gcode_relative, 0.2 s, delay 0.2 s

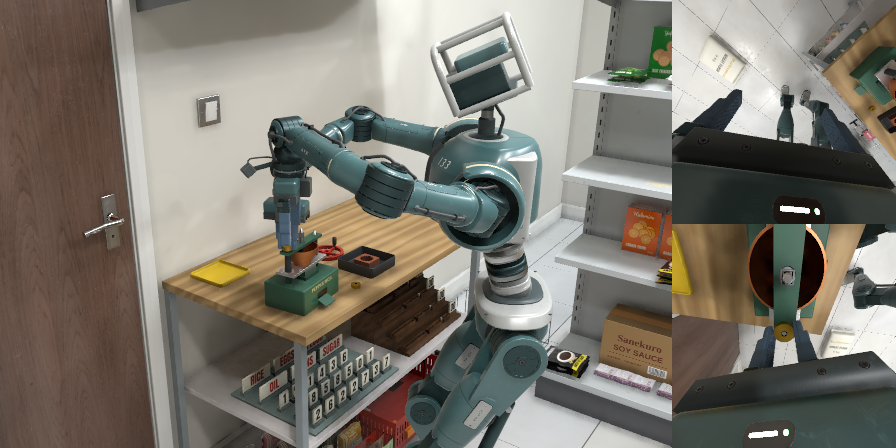R 510 -80 186, 0 0 -100, -99 14 0, 26. L 442 238 354, 0 0 -100, 0 -100 0, 110. Base. Camera 184 1636 904, 11 -93 -35, -99 -11 0

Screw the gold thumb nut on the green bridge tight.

T1 G91 G1 X0.0 Y0.0 Z0.0 A0.0 B0.0 C0.0 S44.0
